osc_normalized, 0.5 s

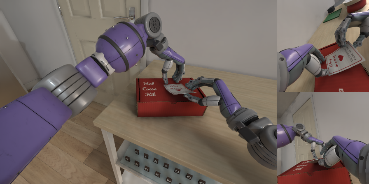R 570 -110 873, 53 76 -37, 74 -21 64, 17, tips 14 31 124, 21 63 125, 4 63 125, -13 63 121. L 668 -66 850, -4 -3 -100, -41 91 -1, 31, tips 15 -24 124, 21 -70 125, 4 -70 125, -13 -71 122. Base. Camera 229 12 1104, 80 11 -60, 13 -99 0

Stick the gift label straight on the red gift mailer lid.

[0.093, -0.508, 0.178, -0.281, -0.078, 0.110, 0.65, 0.000, 0.000, 0.000, 0.000, 0.000, 0.000, 0.000, 0.000, 0.000, 0.000, 0.000, 0.000, -0.078, -0.019, -0.002, 0.000, 0.000, 0.000, 0.31, 0.000, 0.000, 0.000, 0.000, 0.000, 0.000, 0.000, 0.000, 0.000, 0.000, 0.000, 0.000, 0.000, 0.000, 0.000]
